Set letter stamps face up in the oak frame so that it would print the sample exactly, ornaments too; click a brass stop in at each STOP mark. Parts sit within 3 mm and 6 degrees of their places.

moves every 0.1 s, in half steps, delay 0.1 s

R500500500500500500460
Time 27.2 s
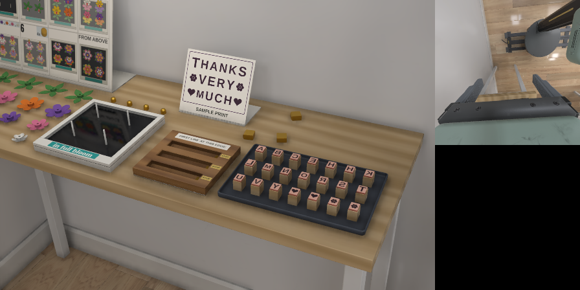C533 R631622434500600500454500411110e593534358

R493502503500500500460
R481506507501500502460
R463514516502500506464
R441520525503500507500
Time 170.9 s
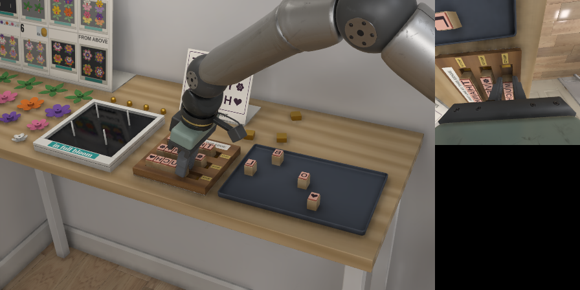C533 R476676485474596513454500411029e548573424

hold
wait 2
R500490500
R504476499e504488488
R517458493
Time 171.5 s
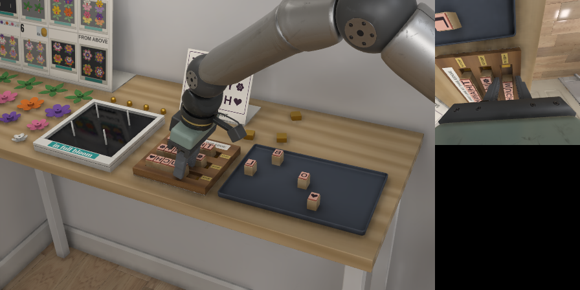C533 R476675485474596513454500411035e548573424

R533450485
R559466475500498500500
R580488463
R590498461
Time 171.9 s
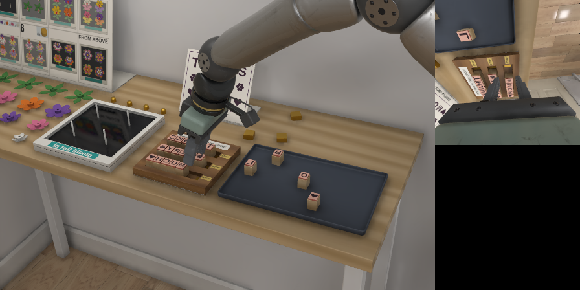C533 R484666482474596513454500411035e554563419

R592498460
R592500460
R592500460499498498500
R592500460
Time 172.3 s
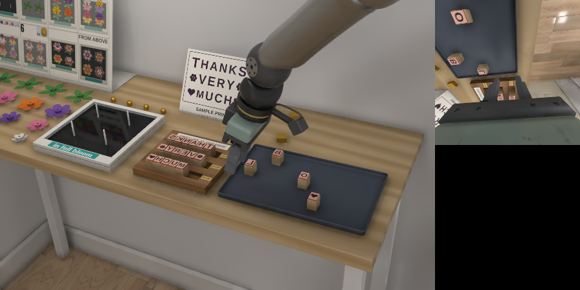C533 R504666473473595513454500411035e567551415

R590500461
R590500461
R588502462
R575508467500498500500
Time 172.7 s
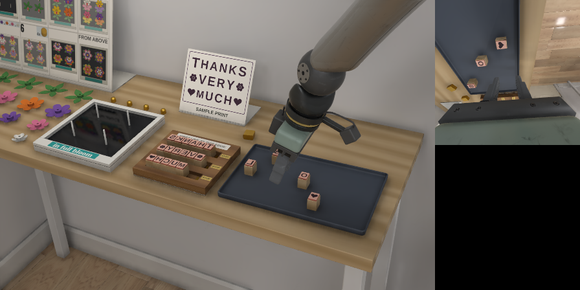C533 R525666464474596513455500411035e581542412

R559514475
R535518484
R514516492
R504512499
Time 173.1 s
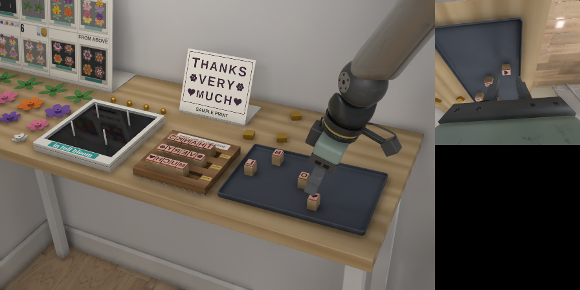C533 R538668459473595513456500410035e589539412

hold
hold
hold
R500508500
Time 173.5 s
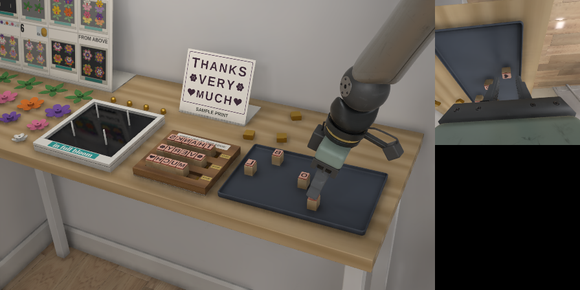C533 R539670458474596513456500410035e589539413

R501518502
R501526502
R503528501
R502522499
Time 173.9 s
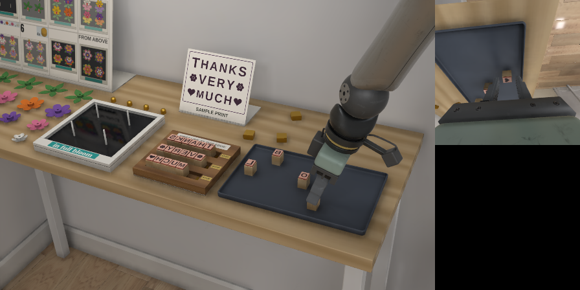C533 R539673459474596513456500410035e587541416

R500514500
R501506502
R500502500
hold
